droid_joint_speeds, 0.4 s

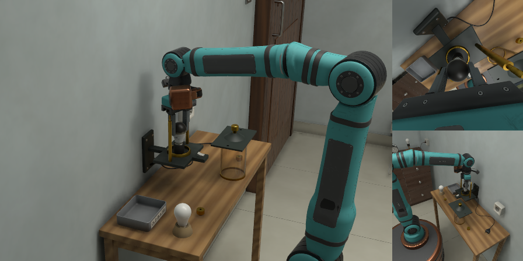R joints 29 -9 110 0 79 -169, 497 -242 951, 0 0 -100, -65 -76 0, 48. Camera 335 1326 1662, 6 -91 -41, -100 -7 1

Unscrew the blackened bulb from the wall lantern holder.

[0.00, 0.00, 0.00, 0.00, 0.00, 1.25, 0.43]
